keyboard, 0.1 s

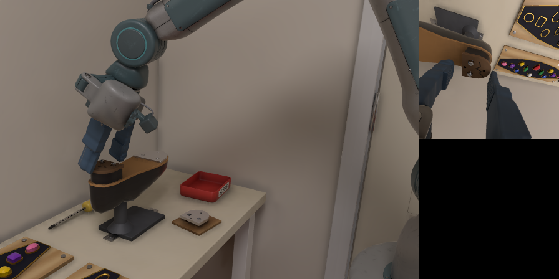R -211 264 702, -40 91 12, -47 -9 -88, 66. Camera 438, 1 28 96, 100 -4 0

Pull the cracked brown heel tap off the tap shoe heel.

> d1 w1
